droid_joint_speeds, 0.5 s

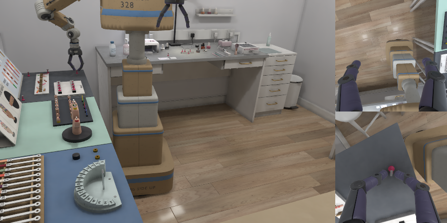R joints -20 62 -121 104 61 -34 -8, -175 -392 794, 0 0 -100, 28 96 0, 14, tips 0 -16 146, 0 15 146. L joints 125 12 -104 90 -83 34 -103, 386 136 1187, 0 0 -100, 0 -100 0, 126, tips 0 75 146, 0 -74 147. Torso joints 614. Base. Camera 1802 -174 1412, -88 19 -43, 19 98 5

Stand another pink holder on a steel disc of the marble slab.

[0.00, -0.01, 0.01, -0.02, -0.02, 0.00, 0.02, 1.00, 0.000, 0.016, 0.000, 0.000, -0.013, 0.000, 0.00, 0.00, 0.00, 0.00, 0.00, 0.00, 0.00, 0.00, 0.000, 0.000, 0.000, 0.000, 0.000, 0.000, 0.000, 0.000, 0.000, 0.000]
